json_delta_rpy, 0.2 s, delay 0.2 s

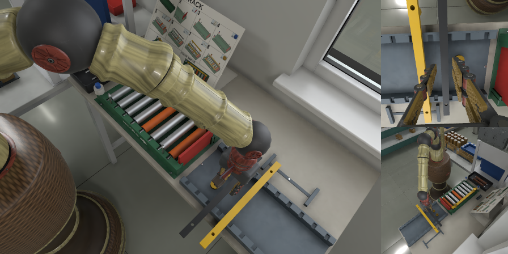R 407 -567 897, -1 2 -100, 17 98 2, 34. Camera 58 -618 1694, 48 27 -84, 57 -82 6

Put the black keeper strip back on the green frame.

{"arm": {"position": {"x": -0.7, "y": 0.3, "z": -0.1}}}
